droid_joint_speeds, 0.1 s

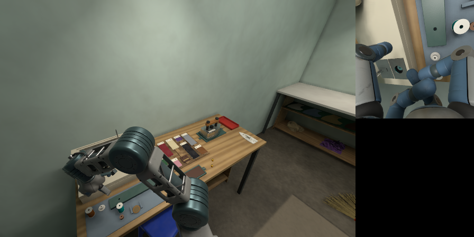R joints 10 -64 30 98 19 39 -88, 567 289 137, 32 1 -95, -59 78 -19, 43, tips 0 -70 157, 21 0 125, 0 -8 141, 23 0 98. Torso joints 590. Base. Camera 20 123 804, 75 -38 -54, -45 -89 0

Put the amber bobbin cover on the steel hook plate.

[0.33, -0.56, -0.37, 0.94, -0.01, -0.45, -0.55, 0.73, 0.000, 0.000, 0.000, 0.000, 0.000, 0.000, 0.000, 0.000, 0.000, 0.000, 0.000, 0.000, 0.000, 0.000, 0.000, 0.00]
